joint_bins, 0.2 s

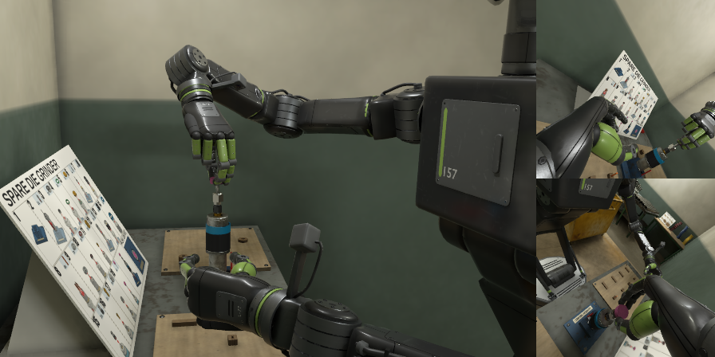R joints 79 58 -59 90 119 -97 -62, 436 -266 228, 0 0 -100, -18 98 0, 19, tips 15 28 124, 24 62 125, 6 62 125, -10 42 57, -22 42 52. L joints 38 34 -52 97 123 -19 17, 498 -25 162, -18 -98 0, -98 18 0, 25, tips 15 -19 124, 15 -74 125, 7 -43 74, -10 -40 66, -21 -39 59. Torso joints 443. Base. Camera 651 616 415, -33 -92 -20, -94 33 2

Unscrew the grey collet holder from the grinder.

131 111 128 109 131 95 87 11 127 119 131 129 133 130 128 132 129 128 128 128 128 128 128 128 128 128 129 128 129 128 65 128 128 128 128 128 128 128 128 128 128 128 128 128 128 128 128 128 128 128
